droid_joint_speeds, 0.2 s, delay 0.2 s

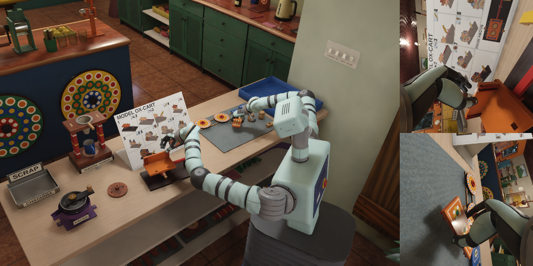R joints 65 97 -79 91 82 -29 12, 542 -545 856, 10 -35 -93, 96 28 -1, 29, tips 13 11 104, 13 67 105, 5 37 55. L joints 91 18 -59 60 54 -87 47, 705 4 954, 32 45 -84, -87 49 -7, 20, tips 13 -23 105, 18 -56 105, 3 -56 105. Torso joints 192. Base. Camera -68 1143 2088, 36 -71 -60, -88 -48 4

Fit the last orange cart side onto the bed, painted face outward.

[0.18, 0.01, 0.15, 0.56, -0.52, -0.61, 0.31, 0.83, 0.005, 0.004, 0.004, 0.000, 0.000, 0.000, 0.000, 0.003, -0.007, 0.05, 0.27, 0.38, 0.16, 0.91, -0.26, -0.28, 0.71, 0.000, 0.000, 0.000, 0.000, 0.000, 0.000, 0.000, 0.000, 0.000, -0.001, 0.000, 0.000, 0.00]
